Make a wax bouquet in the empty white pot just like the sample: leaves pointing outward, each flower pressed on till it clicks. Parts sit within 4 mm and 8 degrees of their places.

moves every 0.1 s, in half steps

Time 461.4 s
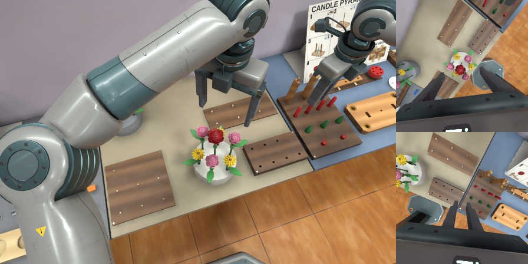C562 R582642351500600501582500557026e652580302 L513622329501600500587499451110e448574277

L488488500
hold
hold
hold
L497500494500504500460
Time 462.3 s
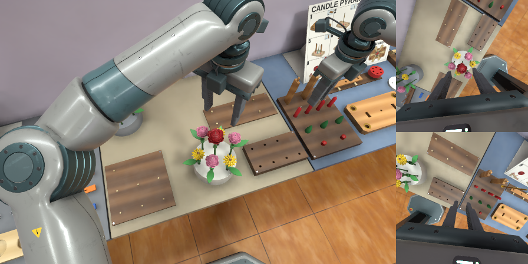C562 R582642351500600501582500557026e652580302 L511623327500600500578500437065e445576277

L486562478500598500500
L487570480500590500500
L489578483500574500500
L492582487500548500500
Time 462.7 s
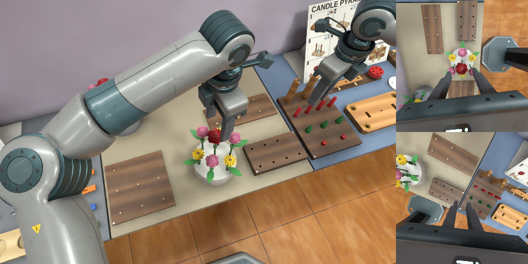C562 R582642351500600501582500557026e652580302 L509634325500600500539500408065e440585278

L497582492
L499570494500510500500
L499554496
L498534498
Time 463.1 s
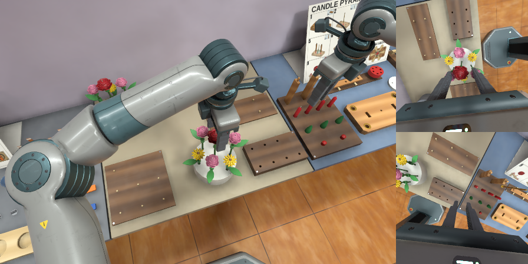C562 R582642351500600501582500557026e652580302 L509646324500600500528500404065e438593280

L499522496
hold
hold
L498500498
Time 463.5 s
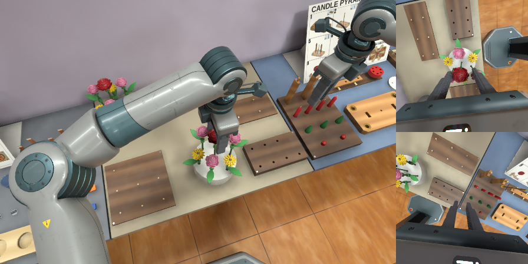C562 R582642351500600501582500557026e652580302 L509649324500600500528500404065e437595280

hold
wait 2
L499498496500500500497
L499498496500500500496
hold
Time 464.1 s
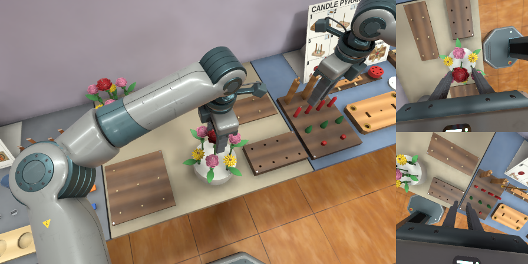C562 R582642351500600501582500557026e652580302 L509649324500600500528500404061e437595280

L500498498500500500497
hold
L498498498500500500497
hold
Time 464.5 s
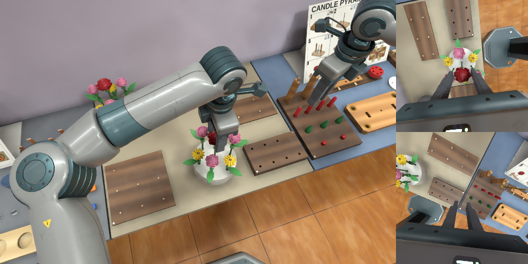C562 R582642351500600501582500557026e652580302 L509649324500600499528499404055e437595280

L497498496500500500497
hold
L499498496500500500497
hold
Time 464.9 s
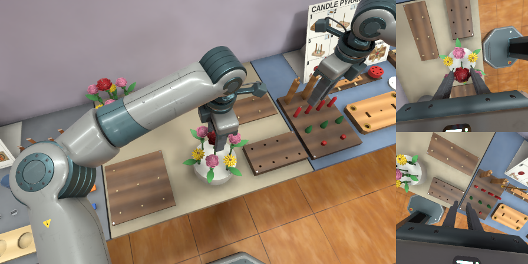C562 R582642351500600501582500557026e652580302 L509649324500600499528499404050e437595280

L500498498
Le502494500
L500496498502500500500
L502496498
L504496497
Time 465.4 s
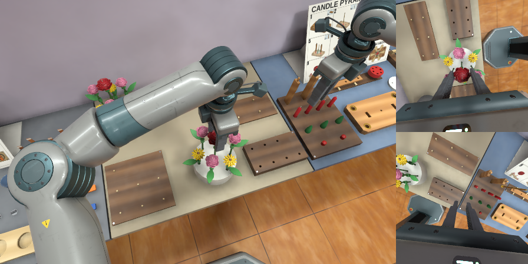C562 R582642351500600501582500557026e652580302 L509649324500600500528500404050e437594280

hold
L502498498
L501498496500500500515
hold
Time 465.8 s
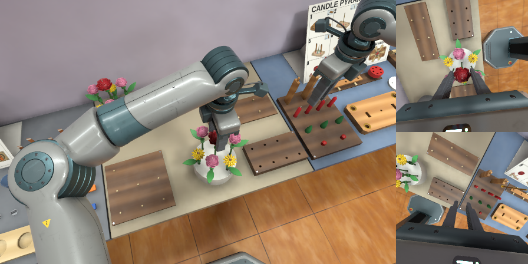C562 R582642351500600501582500557026e652580302 L509649324500600500528500404064e438593280

L499498496
hold
L497496496
L497480496
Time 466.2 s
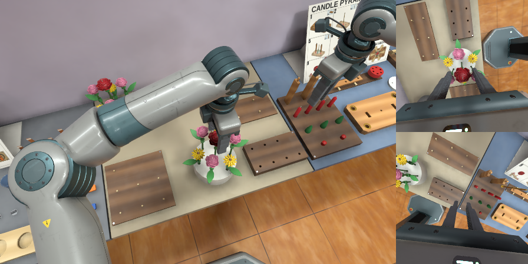C562 R582642351500600501582500557026e652580302 L509649324500600500528500404065e438593280

L500458498502500500540
L504424499502500500540
L508396501500500500539e527442494
L517382503e541416488
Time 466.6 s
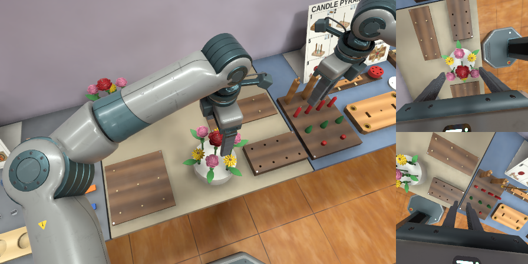C562 R582642351500600501582500557026e652580302 L510640324500600500528500404110e439588279

L521386505e547414487
L521406507e545430489
L517430503e536454494
L509456503e524474496
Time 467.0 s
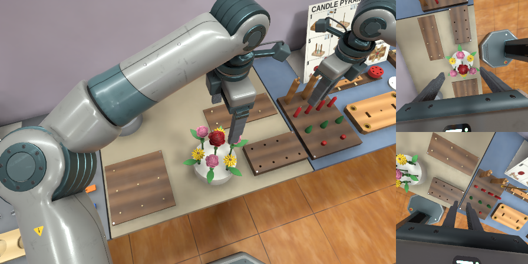C562 R582642351500600501582500557026e652580302 L513624325500600500528500404110e446576277

L504472501
hold
hold
hold
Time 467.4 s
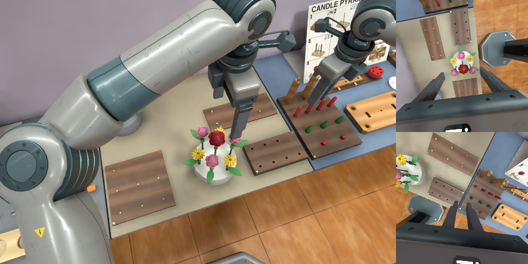C562 R582642351500600501582500557026e652580302 L514621326500600500528500404110e448574277

hold
L495500495502500500460
L493506493502500500460
L485526492500500500461
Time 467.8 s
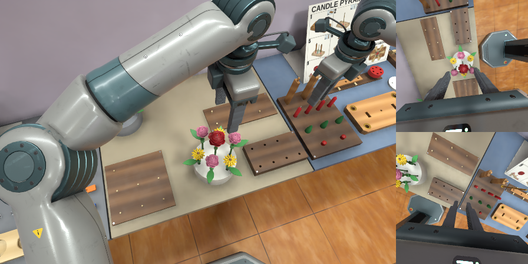C562 R582642351500600501582500557026e652580302 L513621326500600500528501404065e447574277

L480552491500500498500
L474586490
L474608490
L480612491e463564510
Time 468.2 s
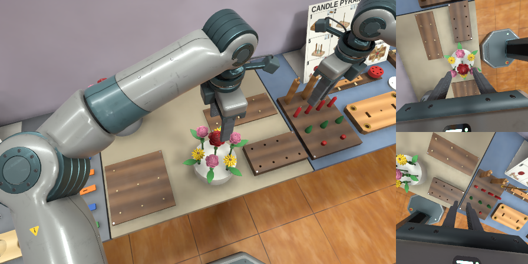C562 R582642351500600501582500557026e652580302 L510634325500600500528500404065e441581277

L491602493e475558510
L497576494e487542508
L499554496
L499534496
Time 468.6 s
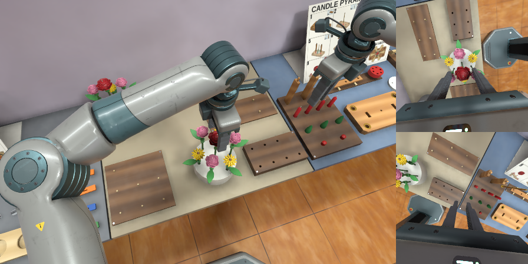C562 R582642351500600501582500557026e652580302 L509647324500600500528500404065e438588278

L498520498
L497510496
hold
hold
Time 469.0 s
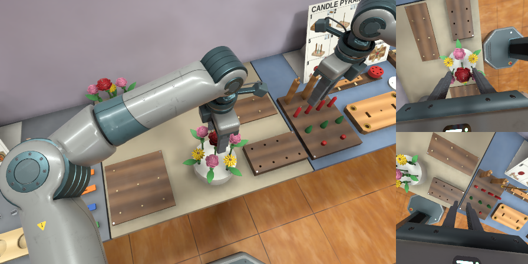C562 R582642351500600501582500557026e652580302 L509649324500600500528500404065e437590279

hold
L500498498500500500497
L500498498500500500496
hold
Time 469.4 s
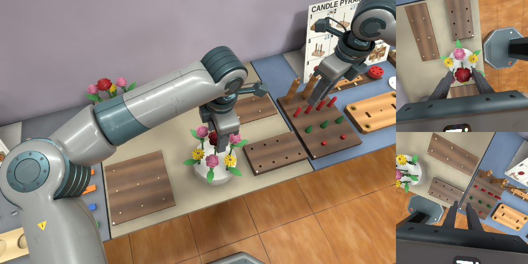C562 R582642351500600501582500557026e652580302 L509649324500600500528500404061e437590279

L499498496500500500497
hold
L499498496500500500497
hold
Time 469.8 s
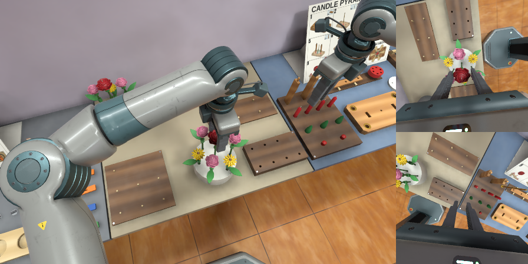C562 R582642351500600501582500557026e652580302 L509649324500600500528500404055e438590279

L498498498502500500497
hold
L498498498500500500497
hold
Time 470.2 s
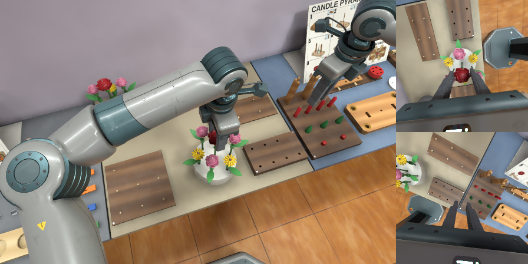C562 R582642351500600501582500557026e652580302 L509649324500600500528500404050e437590279

hold
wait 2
L498498498
L498498500
hold
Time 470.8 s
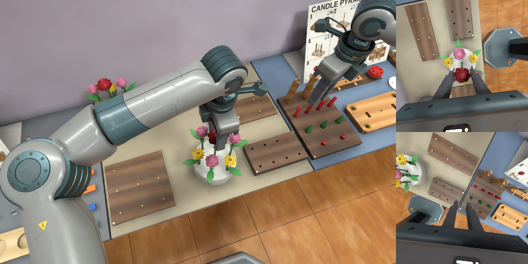C562 R582642351500600501582500557026e652580302 L509649325500600500528500404050e438590279

L498498500
L498498500502500500515
hold
hold
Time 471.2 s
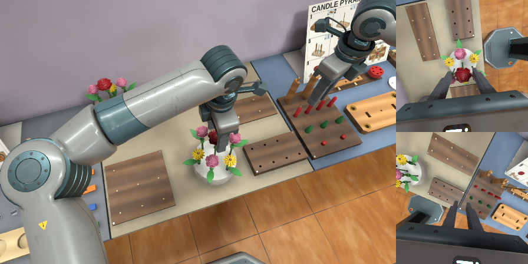C562 R582642351500600501582500557026e652580302 L509649325500600500528500404065e438590279

L498498498500500500500
L497496496
L499480496
L499458496500500500540
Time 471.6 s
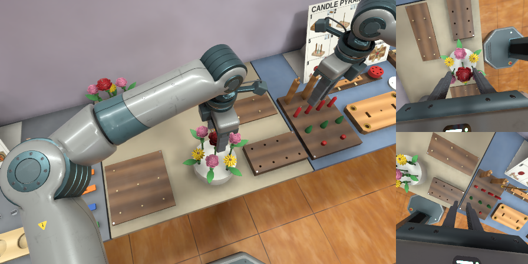C562 R582642351500600501582500557026e652580302 L509648325500600500528500404068e438590279

L504424497500500500540
L508396499500500500527
L516382500e537436492
L522386501e543436493
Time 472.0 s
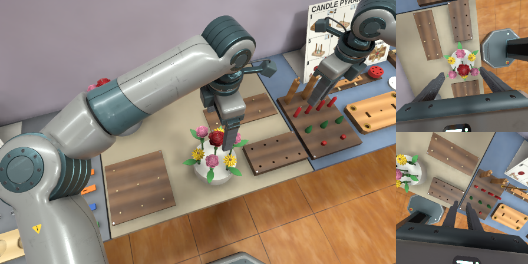C562 R582642351500600501582500557026e652580302 L511633325500600500528500404110e441583278

L522408501
L518432499
L512456498
L506472499
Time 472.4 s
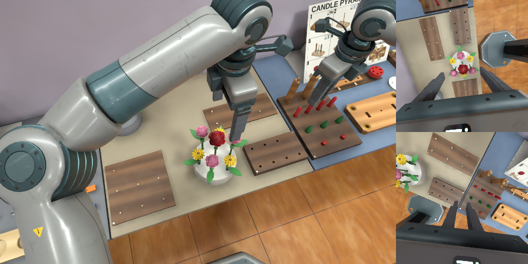C562 R582642351500600501582500557026e652580302 L514622326500600500528500404110e446575277

hold
hold
hold
hold
L495500497502500500460
